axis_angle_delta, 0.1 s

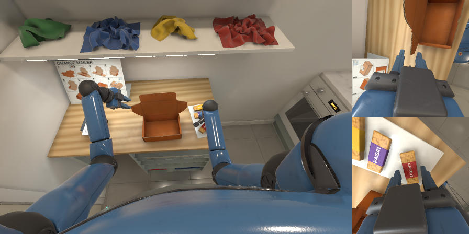R 487 -294 51, 7 -11 -99, -81 -58 1, 54. L 617 146 225, 22 -46 -86, -95 11 -31, 32. Base. Camera 97 -14 854, 51 -11 -85, -21 -98 0

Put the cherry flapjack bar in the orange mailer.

right position: -0.1 0.0 -2.0; rotation: -0.13 -0.95 0.29 0.2; gripper: 5.4
left position: 0.0 0.0 0.0
base: 0.0 0.0 0.0
